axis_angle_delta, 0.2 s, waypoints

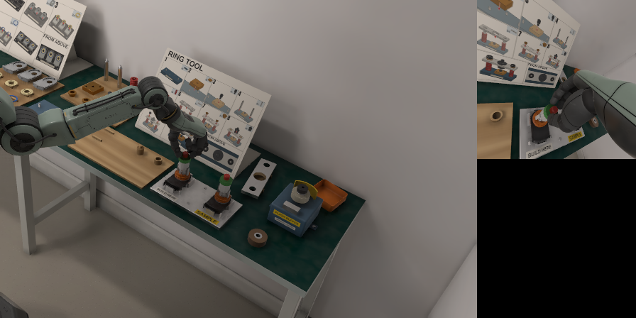R 764 -35 911, 1 0 -100, 100 -8 1, 22, tips 19 35 148, 30 76 150, 8 76 149, -13 48 75. Camera 172 -1151 1863, 46 65 -60, 87 -45 18

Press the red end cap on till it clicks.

position: 0.0 0.0 0.0; gripper: 1.9; thumb: 0.0 0.2 0.0; index: 0.0 -0.1 0.0; middle: 0.0 -0.1 0.0; ring: 0.0 0.0 0.3
